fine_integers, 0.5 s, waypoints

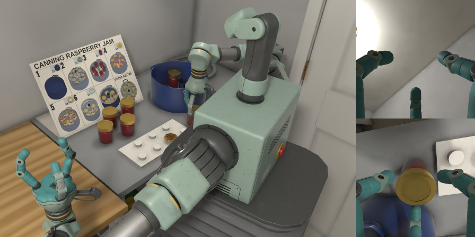R 351 -362 81, 0 1 -100, 77 63 0, 68, tips 0 -42 146, 37 21 146, -37 21 146. L 301 391 394, 0 0 100, 11 -99 0, 72, tips 0 43 147, 38 -22 147, -39 -22 147. Base. Camera -213 763 926, 40 -71 -58, -85 -53 6
35056,-36178,8053,-13466,-28372,-90,6830,0,-4173,14647,3673,2123,14640,-3663,2115,14625,30096,39095,39431,37,-20,-30338,7162,0,4344,14660,3758,-2227,14694,-3853,-2188,14666,0,0,0

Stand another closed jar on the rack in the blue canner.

35053,-36214,7280,-13463,-28386,-97,5972,0,-3773,14547,3173,1823,14540,-3163,1815,14525,30077,39103,39436,39,-3,-30339,7186,0,4288,14658,3756,-2216,14700,-3791,-2232,14664,10,8,-5
